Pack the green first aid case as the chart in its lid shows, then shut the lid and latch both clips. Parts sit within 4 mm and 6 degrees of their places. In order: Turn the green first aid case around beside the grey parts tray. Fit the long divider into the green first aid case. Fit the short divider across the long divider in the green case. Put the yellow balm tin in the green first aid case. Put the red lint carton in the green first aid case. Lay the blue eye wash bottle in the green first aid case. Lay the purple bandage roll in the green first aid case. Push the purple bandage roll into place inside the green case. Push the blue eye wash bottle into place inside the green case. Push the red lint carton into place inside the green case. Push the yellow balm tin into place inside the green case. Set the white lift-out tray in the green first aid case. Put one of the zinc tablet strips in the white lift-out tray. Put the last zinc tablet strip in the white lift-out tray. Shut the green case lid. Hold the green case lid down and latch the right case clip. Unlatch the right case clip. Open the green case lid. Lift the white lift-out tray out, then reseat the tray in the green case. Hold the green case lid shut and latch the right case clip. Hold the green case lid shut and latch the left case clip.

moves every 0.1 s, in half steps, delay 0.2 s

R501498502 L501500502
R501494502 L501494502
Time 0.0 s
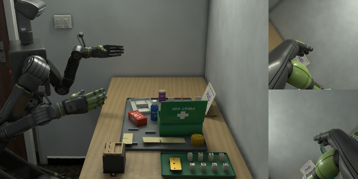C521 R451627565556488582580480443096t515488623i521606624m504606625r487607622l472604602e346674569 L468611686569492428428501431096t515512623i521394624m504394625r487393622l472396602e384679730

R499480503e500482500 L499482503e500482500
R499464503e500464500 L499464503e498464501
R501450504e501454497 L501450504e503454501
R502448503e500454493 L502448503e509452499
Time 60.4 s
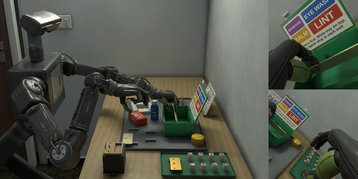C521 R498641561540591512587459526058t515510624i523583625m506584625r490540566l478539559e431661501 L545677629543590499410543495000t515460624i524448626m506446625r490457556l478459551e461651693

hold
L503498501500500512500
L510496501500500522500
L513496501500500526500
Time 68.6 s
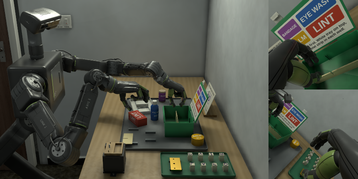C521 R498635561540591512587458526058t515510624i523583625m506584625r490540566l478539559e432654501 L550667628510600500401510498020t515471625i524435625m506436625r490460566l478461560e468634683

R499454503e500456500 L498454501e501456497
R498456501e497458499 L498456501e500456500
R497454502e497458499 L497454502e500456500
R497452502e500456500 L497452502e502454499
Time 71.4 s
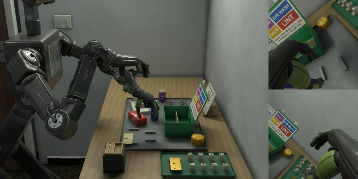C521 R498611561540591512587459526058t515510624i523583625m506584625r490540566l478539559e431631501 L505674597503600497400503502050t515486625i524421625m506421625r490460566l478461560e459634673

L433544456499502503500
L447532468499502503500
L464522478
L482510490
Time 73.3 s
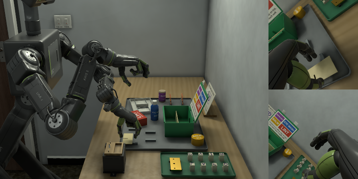C521 R498611561540591512587459526058t515510624i523583625m506584625r490540566l478539559e432631501 L487690585499600497400499504050t515486625i524421625m506421625r490460566l478461560e454643665

L497508502
hold
hold
L498498501502500499500
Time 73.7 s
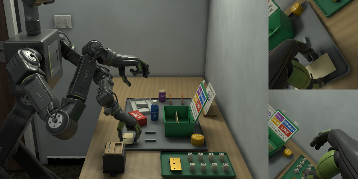C521 R498611561540591512587459526058t515510624i523583625m506584625r490540566l478539559e432631501 L487693585499600496400499504049t515485625i524421625m506421625r490460566l478461560e453644665

hold
Lt499501499
Lt500494499i500505500m500505500
Lt500494500
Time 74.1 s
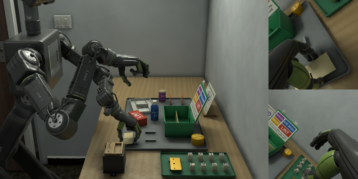C521 R498611561540591512587459526058t515510624i523583625m506584625r490540566l478539559e432631501 L487693585499600497400499503049t515485625i524421625m506421625r490460566l478461560e453644665

Lt500495500i500505500m500505500
Lt500501500i499500500m500502500
Lt500497500i500502500r500500499l501500499
Lt500492499i499504500m500503499r500500497l501499498
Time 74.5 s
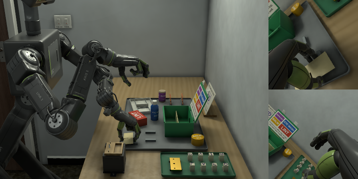C521 R498611561540591512587459526058t515510624i523583625m506584625r490540566l478539559e432631501 L487693585499600497400499504043t515483624i524424625m506425625r490460566l478461560e453644665

Lt501488498i500505499m500504498l501500497
Lm500505499r500500497l501500497
Lt501490498i500506499m500505499r500500497l501500497
Lt501492499m500505500r500500497
Lm500505499r500500497l500500498
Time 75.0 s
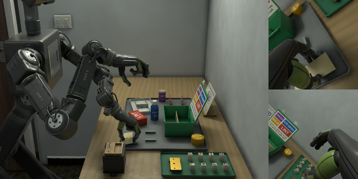C521 R498611561540591512587459526058t515510624i523583625m506584625r490540566l478539559e432631501 L487693585499600497400499504035t515477624i524427625m506427624r490460563l479461557e453644664

L499498503t501491498i499505499m500505499r500500497l500500498
L499494503t501490498m500505499l500500498
L498486501r500499497l500499498e507490500
L498476501
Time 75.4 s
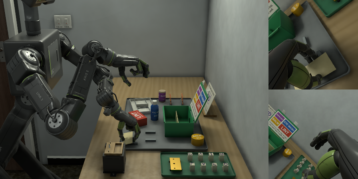C521 R498611561540591512587459526058t515510624i523583625m506584625r490540566l478539559e432631501 L487693585499600497400499504034t515477624i524428625m506428625r490460560l479461554e453644665

L498468501
L498468501t500489498r500499499l500499499
L498474501
L499484503
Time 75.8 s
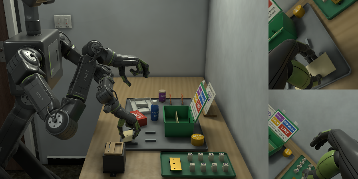C521 R498611561540591512587459526058t515510624i523583625m506584625r490540566l478539559e431631501 L487688585499600497400499503034t515477624i523428625m507428625r490459557l479460552e455642665

Lt501489498i500504500r499499499l500499499
L497498502
hold
hold
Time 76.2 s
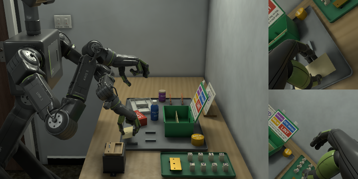C521 R498611561540591512587459526058t515510624i523583625m506584625r490540566l478539559e431631501 L487685585499600497400499503034t515477624i524428625m507428625r490458556l478459551e455641665

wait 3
L498498501
hold
hold
Rt500507500i500494500m500494500 L499494503501500497500
Rt500513500i500488500m500488500 L501488504503502493500
R499500506i500488500m500488500 L503480505508508487500
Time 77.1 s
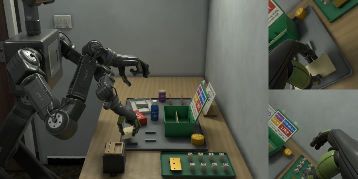C521 R498611561540591512587459526058t515510624i523583625m506584625r490540566l478539559e431631501 L487685585499600497400500504034t515477624i524428625m507428625r490458556l478458551e455641665

R501502509504500502500t500511500i500490500m500489500 L508476509513512480500
R508512519510502512500t500502500i501500500m500499500 L512472511518514473500
R517522529516504521500t500501500i500497500m500496500 L515472512522516468500t502489498m499505499r500499500
R526534543523506528500i500501500m500499500 L515474512521518467500e519470497
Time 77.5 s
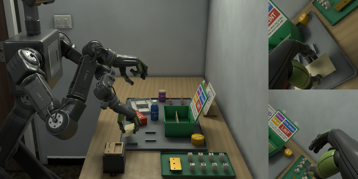C521 R499612562538591514588460525031t515524624i523569625m506570625r490540566l478539559e433631503 L489682587511599505401511510034t515477624i524428625m507428625r490458556l478458551e458638664

R530544552529508536500t500503500i500498500m500497500 L516476513521518467500
R533548557531508540500i500498500 L516474513523518466500
R533550557533508538500i500499500m500498500 L514474514523520466500
R533550557533508538500i500499500m500499500 L514474514523520466500
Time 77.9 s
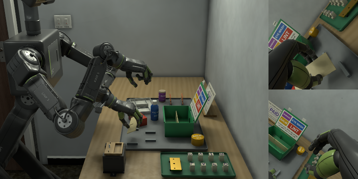C521 R504620572517594529596478516029t515525624i524569625m506568625r490540566l478539559e440635513 L494676589536591518409531526034t516477624i524428625m506429625r490457556l478458551e461632664

R533550557531510540500t500503500m500498500 L514476514522518468500
R533550557531510540500t500499500i500501500m500501500 L514476514522518468500
R531550554531508537500t500499500i500499500m500501500 L515478516523518466500e513472506
R522544548526506528500t500499500 L515478516523518466500e513470506
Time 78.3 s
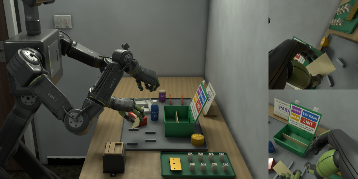C521 R510631585491586550600506507025t515527624i524568625m506566625r490540566l478539559e444640525 L498670592560576526423545545034t516477624i524428625m506429625r490457556l478458551e464627666

R515538541519506521500 L517476515521518467500e505484516
R505530533510504512500 L514478514521518470500e496506527
R498522526504502507500 L512482514520516472500e492516532
R493516519 L509486513515512478500e495508525
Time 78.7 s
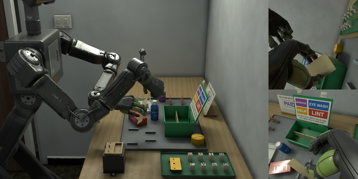C521 R514641595477573565596526506026t515526624i524567625m506568625r490540566l478539559e445643532 L503665596580554527443553563034t516477624i524428625m506429625r490457556l478458551e465624669

R493512514 L506490508509508485500
R495510511 L503494505
R496508508
hold
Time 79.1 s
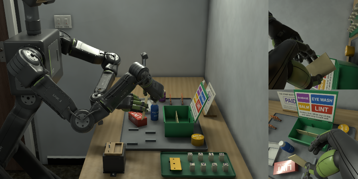C521 R513644599476572565596527506026t515526624i524567625m506568625r490540566l478539559e444645534 L505662598589539525456553572034t516477624i524428625m506429625r490457556l478458551e464625673

hold
hold
R496502508496504498500
R493506514495506496500
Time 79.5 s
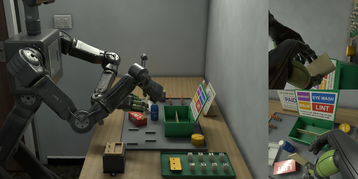C521 R513645600476572565596527506026t515526624i524567625m506568625r490540566l478539559e444645534 L505662598589539525456553572034t516477624i524428625m506429625r490457556l478458551e464625673

R487512520492508496500
R485516524492508496500t500504500i500496500m500495500
R488520525494506499500
R491520523t500504500m500495500
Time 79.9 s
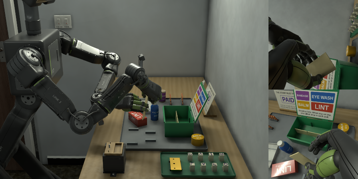C521 R512648603482575563597524499025t515527624i524566625m506567625r490540566l478539559e442647536 L505662598589539525456553572034t516477624i524428625m506429625r490457556l478458551e464625673

R495516518t500501500i500501500m500499500 Lt500489497
R496512512t500505499i500498500m500498499r500500499l500500499
Rt500501500i500500501m500499500r500500501l501500500
Rt500504499i500497500m500497499r500500499l500500499
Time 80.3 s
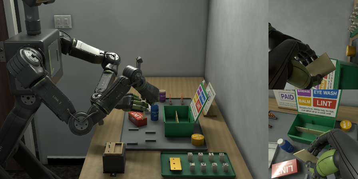C521 R511652607482576563597525498017t515531624i524564625m506562625r490540566l478539559e441649538 L505662598589539525456553572034t515477624i524428625m506429625r490457556l478458551e464625673

Rt500498501i500501500m500501501r500500501l500500501
Rt500503499i500498499m500499499r500500499l500499500
Rt500502501i500495500m500496501r500500501l500500501
Rt500503500i500496500
Rt500502501i500496501
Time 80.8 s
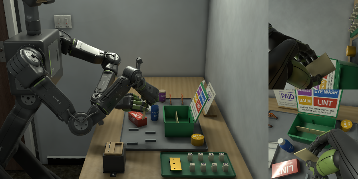C521 R511652607482576563597525498012t515534624i524561625m506560625r490540566l478539559e441649538 L505662598589539525456553572034t515477624i524428625m506428625r490457556l478458551e464625673

Rt500504500i500495500m500494500
Ri500495500m500494499
Rt500505500i500493500
Rt500501500i500497500m500499500
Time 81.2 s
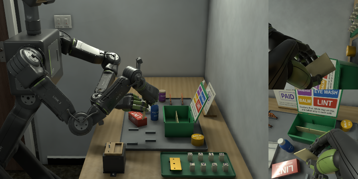C521 R511652607482576563597524498002t515537624i524555626m506554626r490540566l478539560e441649538 L505662598589539525456553572034t515477624i524428625m506428625r490457556l478458551e464625673

Rt500506498i499498498m500497498r500500499l501500499
Rt501511496i498496497m499494497r500500497l501500497
Rt501515494i498496496m499493496
Rt501513495r500500497
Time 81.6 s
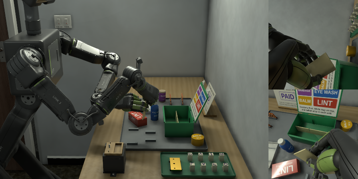C521 R511652607482576563597524498000t515538624i523553625m506553625r490540565l479539559e441649538 L505662598589539525456553572034t515477624i524428625m506428625r490457556l478458551e464625673

Ri499494498m500492497r500500497l501500497 Lt501492499i499503500m501504499
Rm500492496r500500497 Lt500497500i500501500m500501500
Rr500500497 Lt500501500i500499500m500499500
Rr500500497l500500498 Lt500503500i500496500m499497500
